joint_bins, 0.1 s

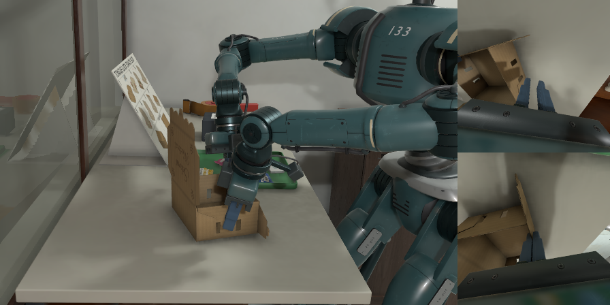R joints 79 38 -97 107 -95 63 -23, 417 -66 59, -1 31 -95, -100 -3 0, 0. L joints 79 43 -94 97 -93 60 28, 493 124 67, 11 -33 -94, 44 86 -25, 15. Torso joints 370. Base. Camera 803 953 471, -33 -90 -29, -94 33 4

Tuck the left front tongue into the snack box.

128 128 128 128 128 128 128 0 130 129 126 136 125 134 104 35 128 128 128 128
